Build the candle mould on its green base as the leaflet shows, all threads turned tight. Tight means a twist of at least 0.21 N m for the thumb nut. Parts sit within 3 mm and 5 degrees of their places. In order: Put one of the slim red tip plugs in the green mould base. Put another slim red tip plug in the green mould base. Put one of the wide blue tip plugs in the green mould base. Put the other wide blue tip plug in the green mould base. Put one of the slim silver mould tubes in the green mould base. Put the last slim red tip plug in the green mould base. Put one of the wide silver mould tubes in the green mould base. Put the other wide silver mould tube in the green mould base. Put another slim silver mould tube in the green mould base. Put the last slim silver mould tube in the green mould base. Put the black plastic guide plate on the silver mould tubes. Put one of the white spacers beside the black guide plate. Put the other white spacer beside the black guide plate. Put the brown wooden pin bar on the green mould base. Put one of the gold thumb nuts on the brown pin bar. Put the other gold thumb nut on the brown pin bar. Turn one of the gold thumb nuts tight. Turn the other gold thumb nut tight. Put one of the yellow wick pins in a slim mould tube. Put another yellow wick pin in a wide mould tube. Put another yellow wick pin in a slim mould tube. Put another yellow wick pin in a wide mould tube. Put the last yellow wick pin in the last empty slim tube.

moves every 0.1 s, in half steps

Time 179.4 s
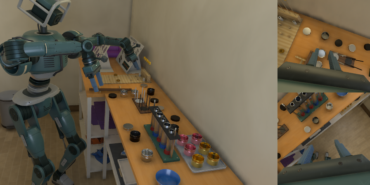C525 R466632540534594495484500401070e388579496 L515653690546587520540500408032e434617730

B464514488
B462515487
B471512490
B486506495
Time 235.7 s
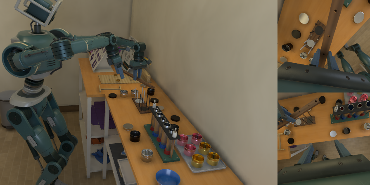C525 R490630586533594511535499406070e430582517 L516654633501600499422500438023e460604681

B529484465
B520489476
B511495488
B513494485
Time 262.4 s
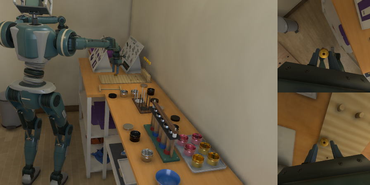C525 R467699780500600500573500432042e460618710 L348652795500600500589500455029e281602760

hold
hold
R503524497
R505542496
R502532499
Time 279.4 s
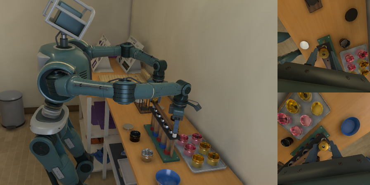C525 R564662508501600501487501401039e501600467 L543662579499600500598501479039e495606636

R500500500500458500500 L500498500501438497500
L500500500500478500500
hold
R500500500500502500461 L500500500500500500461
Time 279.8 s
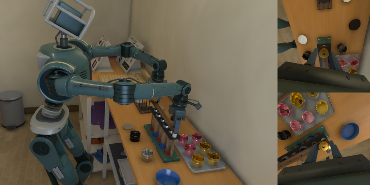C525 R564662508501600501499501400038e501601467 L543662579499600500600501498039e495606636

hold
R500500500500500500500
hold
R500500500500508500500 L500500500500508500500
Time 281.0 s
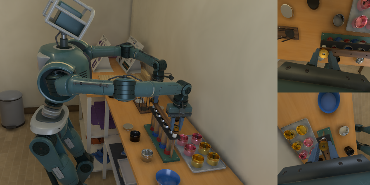C525 R564662508500600501400500492028e501598468 L543662579499600500506500400029e495607636

R499500496500608500500 L500502500499608503500
R499500496500610500500 L500502500499608503500
R499500496500608500500 L500502500498608501500e499500503
R497500497500608500500e499484503 L500502500498608501500
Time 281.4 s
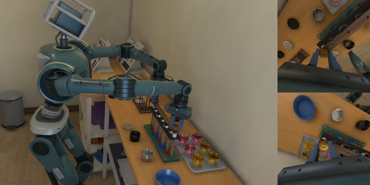C525 R564662508501600501426500568028e501597468 L543662579499600500431499428029e495607636

R497500497500608500500 L500502500499608503500
R497500497500608500500 L500502500499608503500
R497500497500608500500 L500500500499608503500
R495500497501608502500 L500500500499608503500
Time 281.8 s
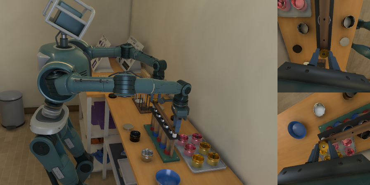C525 R564662508501600501500499600028e500594469 L543662579499600500400499502029e495608636

R495500497503608501500 L500500500499608503500e501500497
R496500499503608501500e497484505 L500500500499608503500
R496500499503610501500 L499500498501608502500
R496500499500608500500 L499500498501608502500
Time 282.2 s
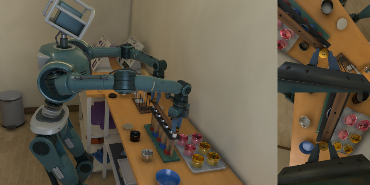C525 R564662508501600501574499567028e500592470 L543663579499600500433500575029e495608636

R496500499502606499500 L499500498499608503500
R496500501502608499500e499500498 L499500498499610503500e501498497
R498500501502608499500 L499500498500608500500
R498500501502610499500 L499500498498608501500
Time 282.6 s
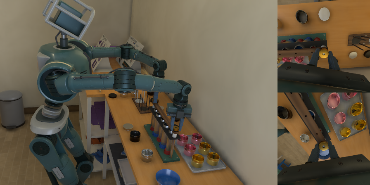C525 R564662508501600500600499492028e500591471 L543663579499600500510500600029e495609636

R498500501502608499500 L499500498499608503500
R498500501502602499500 L499500498498602501500e500496500
R498500501502562499500 L499500498498562501500
R498500501500520500500 L499500498498522501500
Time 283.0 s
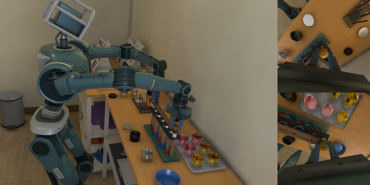C525 R564662508501600501578500437028e500589472 L543663579499600500564500577029e495609636

hold
hold
R500500500500500500511 L499500498498498501510
hold
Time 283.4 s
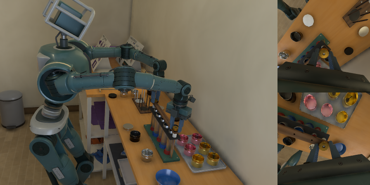C525 R564662508501600501578500437039e500589472 L543663579499600500564500577036e495609636

R500498500
L501502502500500500500
R500500500500492500500 L501500502500492500500
R500500500500452500500 L500500500500454500500
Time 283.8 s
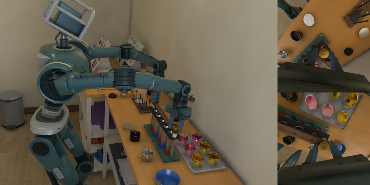C525 R564662508501600501582500443039e500589472 L543663579499600500558501581039e495609636

R500500500498412501500 L500500500502414499500
R500502500498396501500 L500500500502396499500
R500502500500394500500 L500500500502392499500e501496497
R500500500500392500500 L501500502501390497500
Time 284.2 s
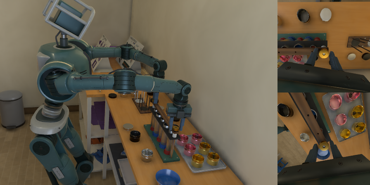C525 R564662508501600501598499518039e500592470 L543662579499600500483499599039e495609636

R500500500498390501500 L500500500501392497500
R500500500498390501500e500508500 L498502501500392500500e500498500
R500500500500392500500 L500500500500392500500
R500498500500392500500 L500498500501392497500
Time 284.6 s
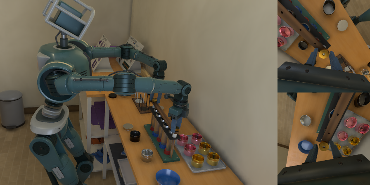C525 R564662508500600501553499585039e500593469 L543663579499600500416499555039e495609636

R500500500498392501500 L500498500501392497500e500492500
R500500500498392501500 L500500500502390499500
R500500500500392500500 L500500500500392500500
R499500498500394500500 L500500500500394500500
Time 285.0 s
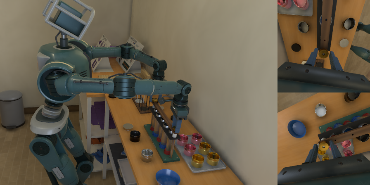C525 R563662508500600501474499596039e500596468 L543663579499600500403499476039e495608636

R500500500500392500500 L500500500502390499500e498494501
R501500502500392500500 L500500500502392499500
R500500500498392501500 L500498500501394497500
R500500500497392499500e499500496 L500498500501392497500
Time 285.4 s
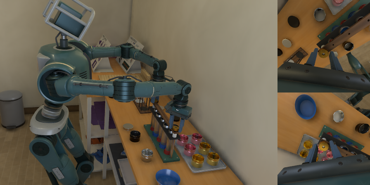C525 R564662508500600500411500545039e501599468 L543662579499600500453500412039e495608636

R500500500500392500500 L500500500502392499500
R500500500500392500500 L500502500500392500500
R500502500498392501500 L500502500499392498500e497496505
R500500500498392501500 L501500502501392497500
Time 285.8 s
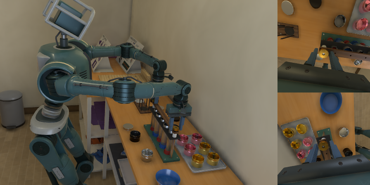C525 R564662508501600500406501465039e501600467 L543663579499600500533500406039e495607636

R500500500498392501500 L500498500502392499500
R500500500500392500500 L499500498500392500500e501496497
R500500500500392500500 L500500500499392498500
R500500500498394501500 L500498500501392497500
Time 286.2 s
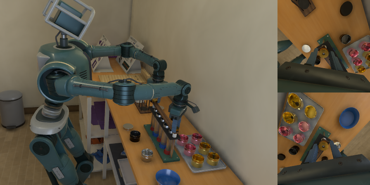C525 R564662508501600501462501407039e501601466 L543662579499600500592501461039e495606636

R500500500498400501500 L500500500502400499500e498494501
R500500500500438500500 L500500500500440500500
L500500500500478500500
hold
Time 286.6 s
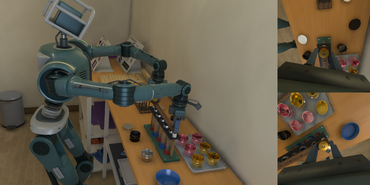C525 R564662508501600501499501400039e501602466 L543662579499600500600501498039e495606636

R500500500500500500461 L500500500500500500461
hold
hold
hold
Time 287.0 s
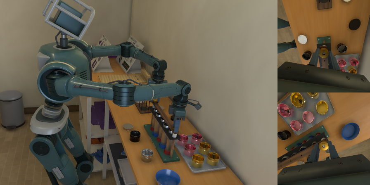C525 R564662508501600501499501400029e501602466 L543662579499600500600501498028e495606636

hold
hold
R500500500498508501500 L500500500500508500500
R500500500500546500500 L500500500500546500500
R500500500500586500500e499490503 L500500500500588500500
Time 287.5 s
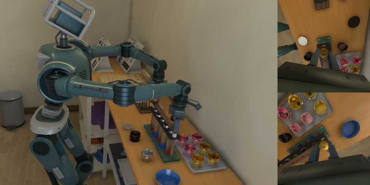C525 R564662508501600501484501401029e501602466 L543662579499600500598501483028e495606636

R500500500500604500500 L500500500499604503500
R499500498502608499500 L500500500499606503500
R499500498502608499500 L501500502499608503500e500500500
R499500498502608499500 L501500502501608502500
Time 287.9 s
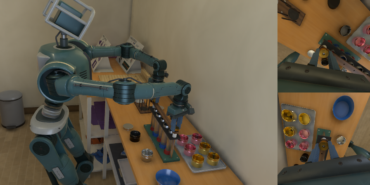C525 R564662508501600500417501444029e501600467 L543662579499600500555500416028e495607636

R499500498502608499500 L501500502500608500500
R499500496502608499500 L502500499498608501500e500502500
R499500496502610499500 L502500499499608503500
R499500496500608500500e496488501 L502500499498606501500
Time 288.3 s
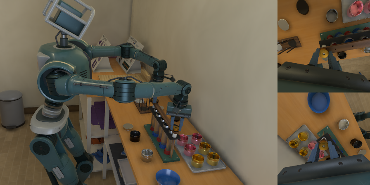C525 R564662508501600501403500522028e501599467 L543662579499600500476500403028e495607636

R497500497500608500500 L502500499498608501500e500500500
R497500497500608500500 L502500499498610501500
R497500497500608500500 L502500499498608501500
R497500497500608500500 L501500497499608503500
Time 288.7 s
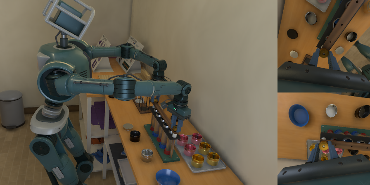C525 R564662508501600501450500587028e501597468 L543662579499600500412500452028e495608636

R495500497501610502500 L501500497499610503500e498500501
R495500497503608501500e499486503 L501500497499608503500
R496500499503608501500 L501500497499608503500
R496498499501608502500 L499500498499608503500
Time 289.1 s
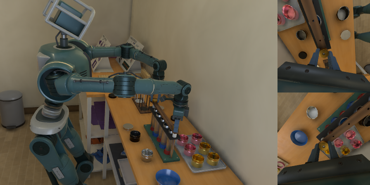C525 R564662508501600501531499595028e500595469 L543663579499600501405499532028e495608636

R496498499501608502500 L499500498499608503500
R496498499503608501500 L499500498499610503500e501500497
R496498499502608499500 L499500498499608503500
R496498499502610499500 L499500498499608503500
